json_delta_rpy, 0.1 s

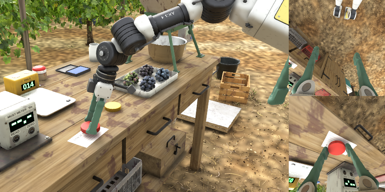R 782 -533 36, 30 0 -96, 0 100 -1, 62. L 430 -61 287, 0 0 -100, 0 100 0, 124. Camera 827 335 538, -23 -88 -42, -97 24 3

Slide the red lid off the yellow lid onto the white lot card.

{"right": {"position": {"x": 1.6, "y": 2.3, "z": -4.3}, "grip": 0.47}}
